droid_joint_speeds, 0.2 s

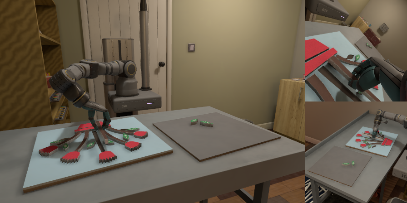R joints 62 85 81 52 -43 95 -103, 492 -200 59, 0 1 -100, -4 100 1, 11, tips 13 27 104, 18 50 106, 4 51 105. Torso joints 523. Base. Camera 1211 -233 329, -92 32 -24, 33 94 -2

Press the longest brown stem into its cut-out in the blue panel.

[-0.13, 0.08, -0.07, -0.29, -0.01, 0.07, -0.21, 0.91, 0.000, 0.000, 0.000, 0.000, 0.000, 0.000, 0.000, 0.000, 0.000, 0.000, 0.000, 0.000, 0.00]
